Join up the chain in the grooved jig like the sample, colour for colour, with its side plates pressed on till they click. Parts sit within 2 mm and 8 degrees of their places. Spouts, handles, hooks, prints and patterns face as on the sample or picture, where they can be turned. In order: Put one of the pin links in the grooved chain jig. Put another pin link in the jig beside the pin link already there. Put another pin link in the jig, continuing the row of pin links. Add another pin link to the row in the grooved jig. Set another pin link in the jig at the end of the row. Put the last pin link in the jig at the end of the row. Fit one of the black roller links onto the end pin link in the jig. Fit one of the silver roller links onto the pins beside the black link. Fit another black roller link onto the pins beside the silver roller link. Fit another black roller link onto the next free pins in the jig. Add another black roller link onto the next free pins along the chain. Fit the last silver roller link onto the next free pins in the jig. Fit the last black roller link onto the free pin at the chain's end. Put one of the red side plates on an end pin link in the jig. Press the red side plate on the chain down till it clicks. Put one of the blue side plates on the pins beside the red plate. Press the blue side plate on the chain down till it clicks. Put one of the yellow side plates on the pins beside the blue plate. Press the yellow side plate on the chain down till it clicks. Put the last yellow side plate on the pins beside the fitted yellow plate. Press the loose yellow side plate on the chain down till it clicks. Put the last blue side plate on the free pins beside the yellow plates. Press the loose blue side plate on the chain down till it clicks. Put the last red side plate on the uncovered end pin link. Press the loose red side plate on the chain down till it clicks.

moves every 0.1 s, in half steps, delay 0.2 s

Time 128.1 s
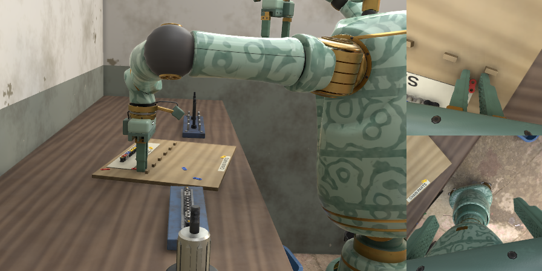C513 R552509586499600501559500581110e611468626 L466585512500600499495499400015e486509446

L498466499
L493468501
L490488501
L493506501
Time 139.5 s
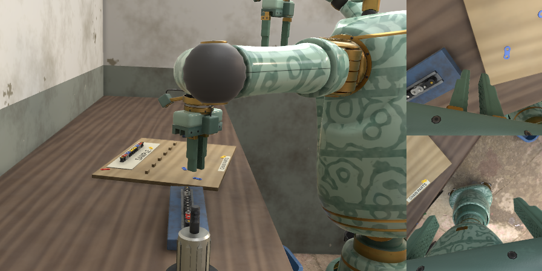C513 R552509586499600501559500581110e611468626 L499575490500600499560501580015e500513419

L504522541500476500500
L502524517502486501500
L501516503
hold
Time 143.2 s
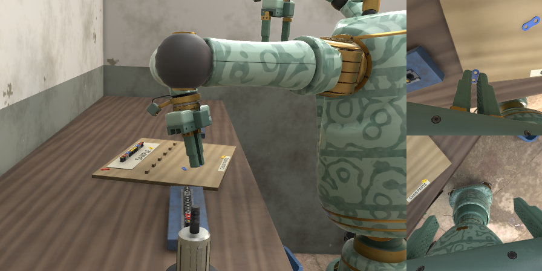C513 R552509586499600501559500581110e611468626 L499575492520597489560496580010e496512424

L496500425506534506500
L497502423506534506500
L497500423504532505500
L495500422504532505500
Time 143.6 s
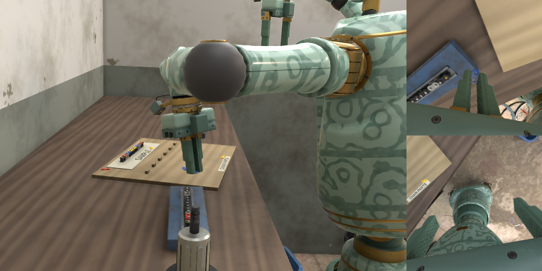C513 R552509586500600500559500581110e611468626 L498574475514599491579494561010e510514409

L497500423504534505500
L497500423503534506500e583520454
L496500425503534506500e582528463
L498502426503534506500
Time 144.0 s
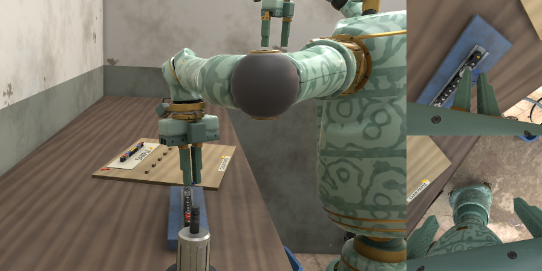C513 R552508586499600501559500581110e611468626 L497574456507599492593496537010e528517397

L498502426503534506500
L498502433502530505500
L497506455500520504500e545528493
L499512477499512502500e523522496
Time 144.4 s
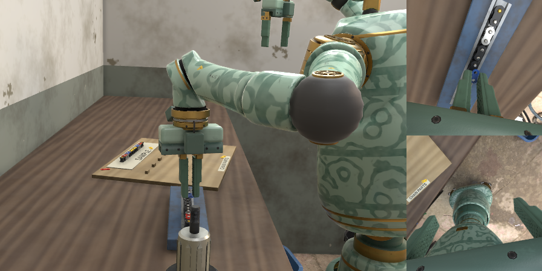C513 R553509586500600501559500581110e611468626 L497575442502600494599499515010e546523392

L500508491499506502500
hold
hold
hold
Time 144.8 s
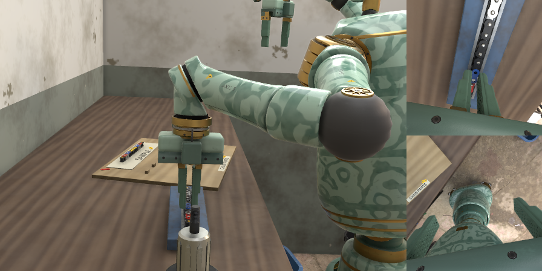C513 R552508586499600501559500581110e611468626 L496576437500600494600501507010e550526392

L500504500498500499500
L500506500
L500508500
L501508498
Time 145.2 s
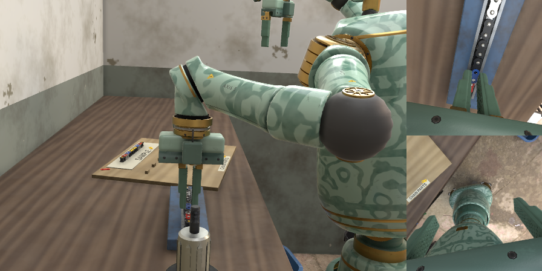C513 R552509586499600501559500581110e611468626 L497577437500600493600500507010e549526392

hold
hold
hold
hold
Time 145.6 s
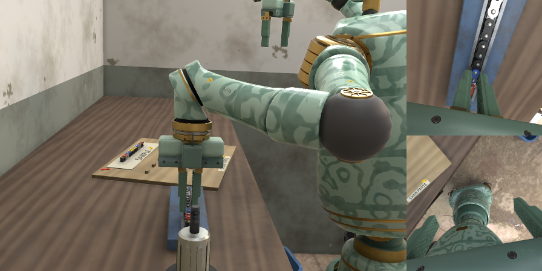C513 R553509586499600501559500581110e611468626 L497578437500600493600500507010e549526392

hold
L502502501
hold
hold
hold
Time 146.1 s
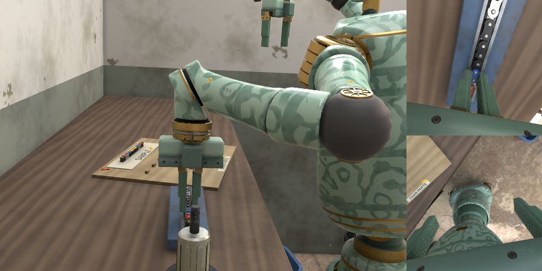C513 R553508586499600501559500581110e611468626 L497578437500600493600500507010e549526392

L500502500500500500504
hold
L501498503504500500500
L500492504511500501500
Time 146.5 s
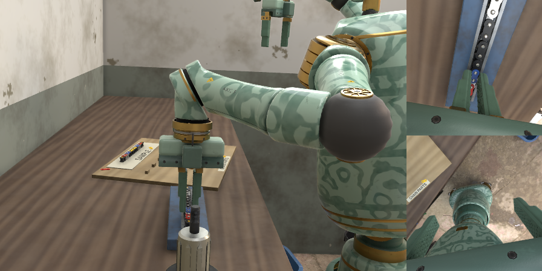C513 R552509586500600501559500581110e611468626 L497579437500600493600500507014e549526392

L500492504512502502500
hold
L500498500
hold
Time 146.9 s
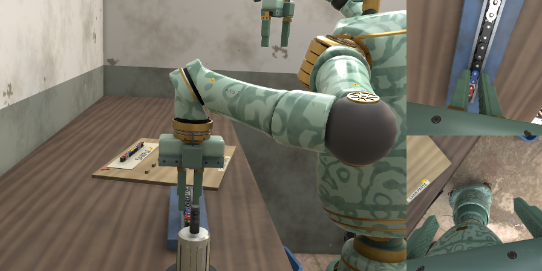C513 R553508586499600501559500581110e611468626 L497577438499600499600501506014e552528392

L500498500500500500494
hold
hold
hold
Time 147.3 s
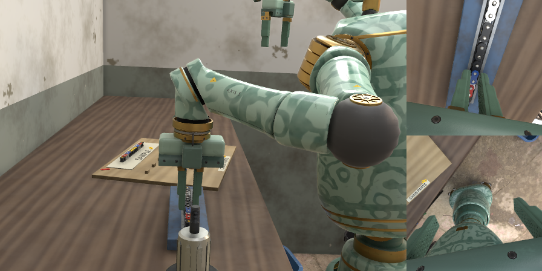C513 R552509586499600501559500581110e611468626 L496577438499600500600501506005e552528392

L500504500
L500512500
L500516500
L503522499e503512504
L501526498e505516503
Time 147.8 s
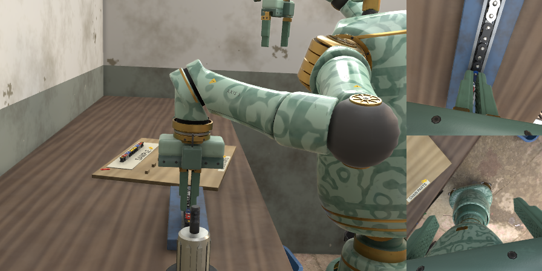C513 R553508586499600501559500581110e611468626 L496578438499600499600501506006e552528392

Le501514503
hold
hold
hold
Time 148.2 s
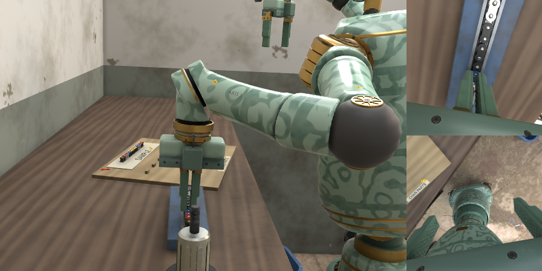C513 R553509586499600500559500581110e611468626 L496578438498600499600502506006e552529392

L501512498
L502500501502500497509
L501486510
L502476526500502500500e477488501
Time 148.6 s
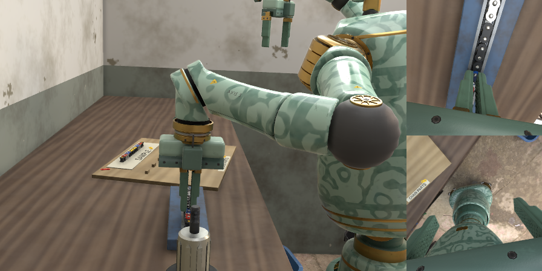C513 R552509586500600501559500581110e611468626 L496578438500600500600500506015e552528392

L500480553500508500500e450484507
L500492578500512500500e429480513
L500498594500512500500e409478523
L502498604500514500500
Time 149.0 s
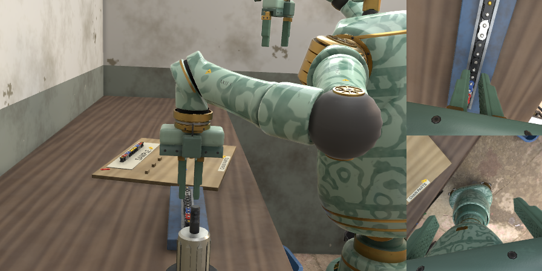C513 R553508586499600501559500581110e611468626 L496575449500600499600500501015e542525393

L506498609500516500500
L509500608501516498500
L512500607503514499500
L514498606502514501500
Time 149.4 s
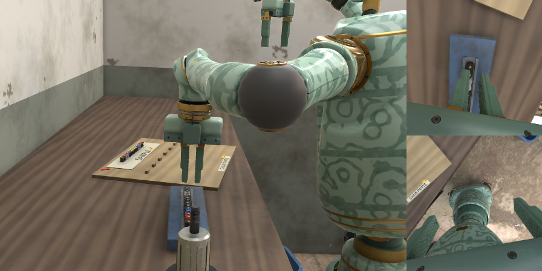C513 R552508586499600501559500581110e611468626 L497575475500600499599500489015e517517403

L518498608502516501500
L519500606503516499500e416458607
L519498606503514499500e428462613
L521496606502514501500
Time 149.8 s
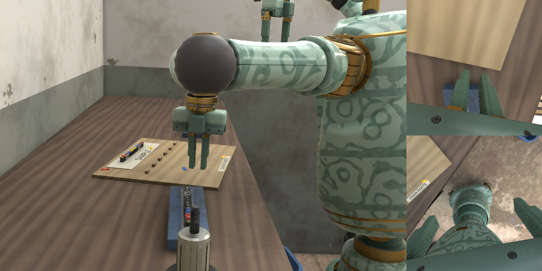C513 R552509586500600501559500581110e611468626 L501575498499600499597500478015e496509424

L527498604503516499500
L529498605503516499500
L531498604503514499500
L533498605502514501500
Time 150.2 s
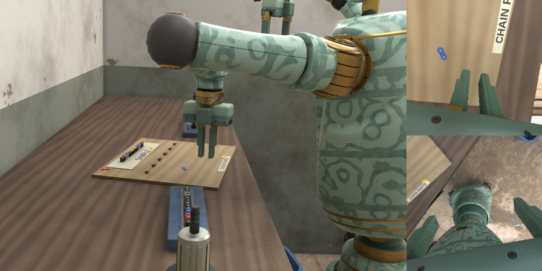C513 R552508586500600501559500581110e611468626 L506575518500600499595500468015e485503451

L536498604502516501500
L536500600503516499500
L534508587503514499500
L528516568503510499500
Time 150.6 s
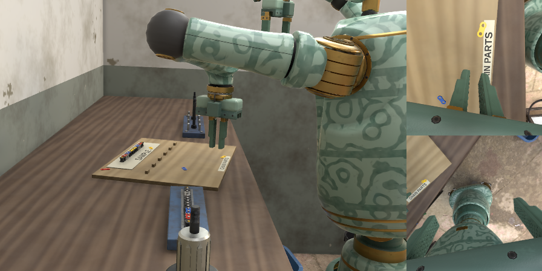C513 R552509586500600501559500581110e611468626 L513575540499600499590500457015e484502477

L516522541503506499500
L505524516502504501500
L501516503
hold
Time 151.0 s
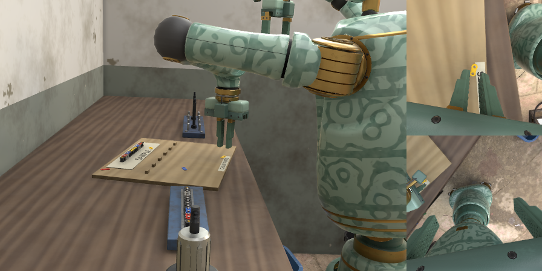C513 R552509586499600501559500581110e611468626 L517580550499600500588501452015e486505488

hold
hold
L500510500
L500522500
L501522498
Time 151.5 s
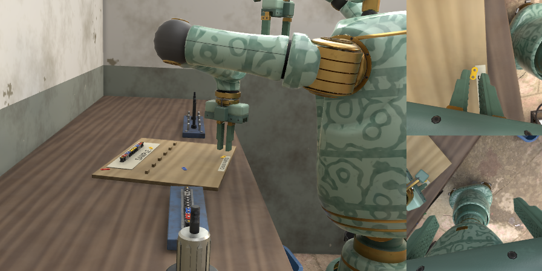C513 R553509586499600501559500581110e611468626 L517582550499600500588501452015e486506488

L501516498
L500510500
L500506500
hold
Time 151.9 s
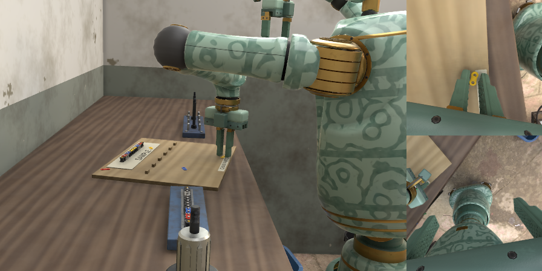C513 R552509586499600501559500581110e611468626 L517585550499600500588501452015e486509488

L501502498500500500495
hold
L500502500504500497497
L500500500514500492500
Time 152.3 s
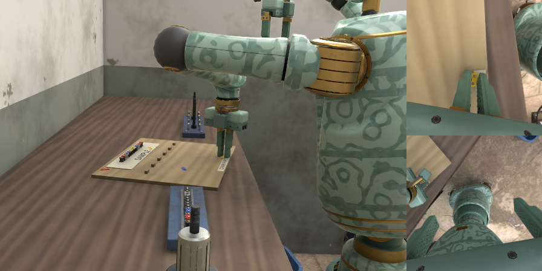C513 R553509586499600501559500581110e611468626 L517585550500600501588501452010e486509488

L501500498527500485500
L499500497533500482500
L499500497532500483500
L500502500519500490500
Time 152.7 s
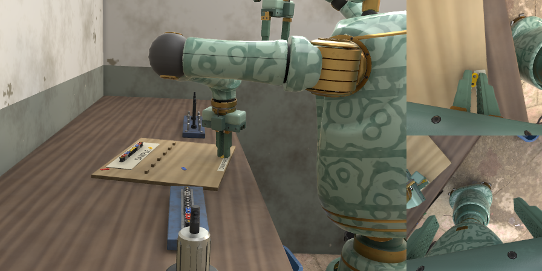C513 R552509586499600501559500581110e611468626 L517584550509598517588500452009e483515476

L500504500506500497500
hold
hold
L501492498
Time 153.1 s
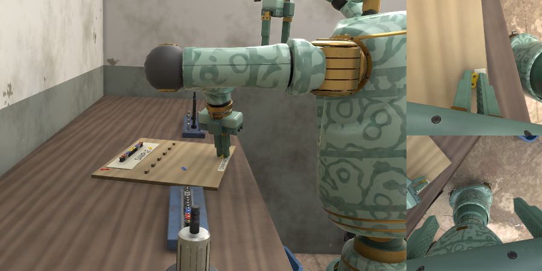C513 R553509586499600501559500581110e611468626 L517584550513596525588500452009e483518470

L500478496
L495458484498496499500
L489448466496490500500
L476460441495486502500
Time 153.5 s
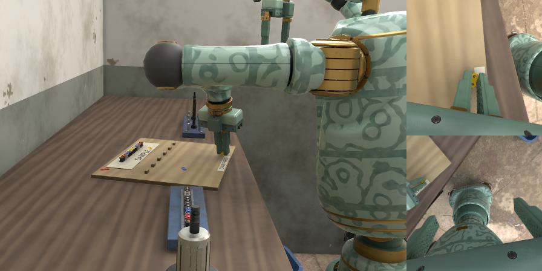C513 R552509586500600501559500581110e611468626 L517580548513596525588500453009e483515468

L468480418496486500500
L467494404496486500500
L468500397493484501500
L468500397493484501500
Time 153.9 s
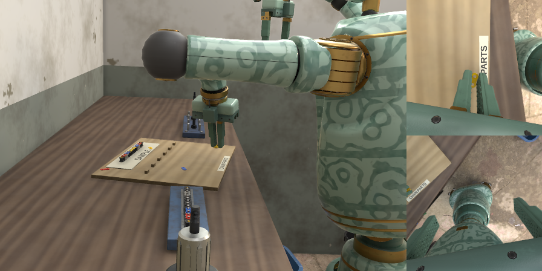C513 R552509586499600501559500581110e611468626 L509574529510597523593499464009e485511451

L470500397493484501500
L473502396493484501500
L474502394493484501500
L478502396493486501500
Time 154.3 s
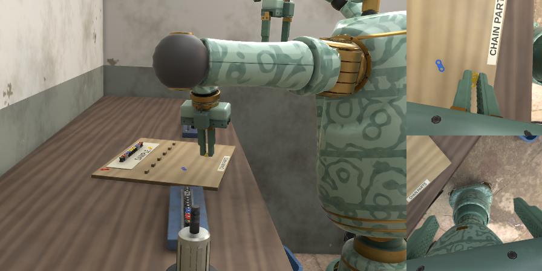C513 R552509586499600501559500581110e611468626 L503574507507598519597498476009e494512427

L480500395495486502500
L481500394495484502500
L486502394493484501500
L487502392492484502500
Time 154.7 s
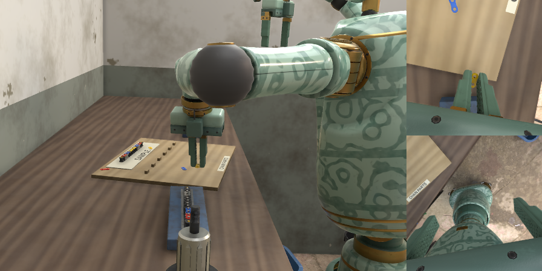C513 R552509586499600501559500581110e611468626 L499574484504598517599498488009e512515407

L488500393494484503500e600520443
L489500391495484502500
L493502393495484502500
L497502402495486502500
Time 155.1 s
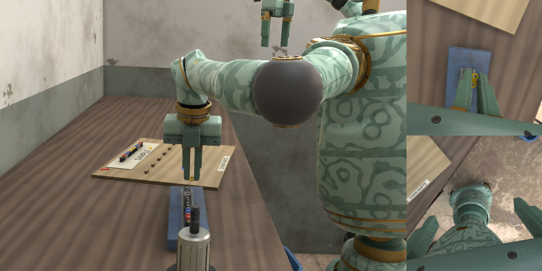C513 R553508586499600501559500581110e611468626 L496574464501599514600499499009e534518395

L498504417495488502500e571510484
L500508443
L499512470497496501500
L500508488
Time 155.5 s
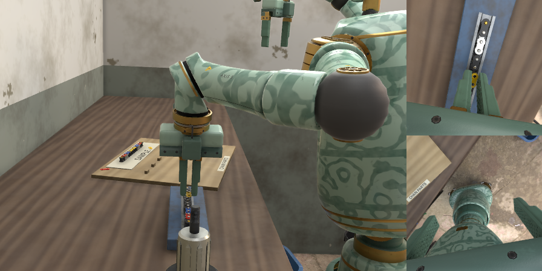C513 R553509586499600501559500581110e611468626 L496575447499599511600500507009e549520391

hold
hold
L500502500
L500506500
L500508500
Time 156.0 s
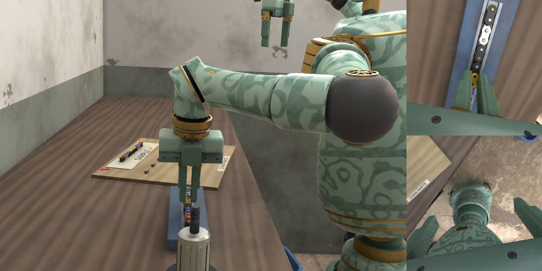C513 R553508586499600501559500581110e611468626 L496577445499599511600500508009e550520391

L500508500
hold
L502502501
hold
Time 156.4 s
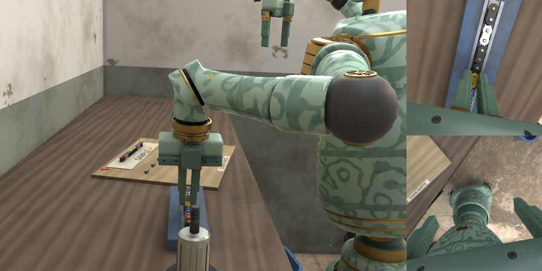C513 R553508586499600501559500581110e611468626 L496578445499599510600500508009e550520391

hold
L501500498500500500504
hold
hold
